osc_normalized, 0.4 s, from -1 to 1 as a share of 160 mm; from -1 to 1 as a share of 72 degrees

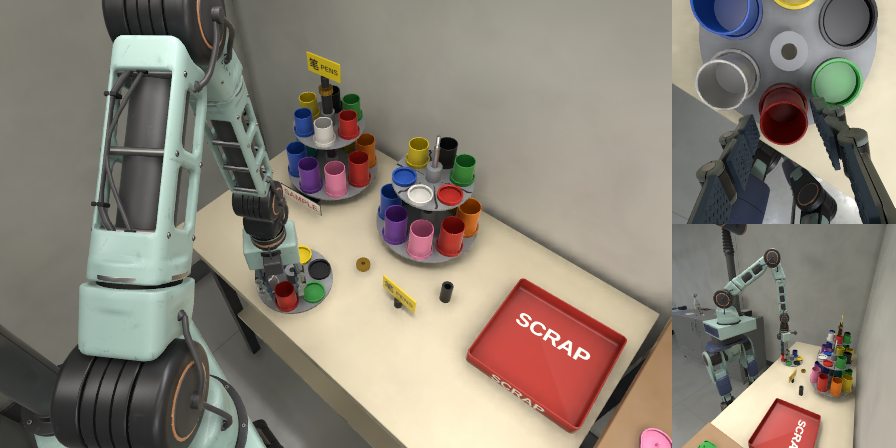R 281 258 60, 0 -1 -100, 89 -46 0, 53. Base. Camera 114 -249 905, 33 53 -78, 81 -58 -6

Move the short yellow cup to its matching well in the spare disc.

[0.000, -0.001, 0.069, 0.000, 0.000, 0.000, 0.23, 0.000, 0.000, 0.000]
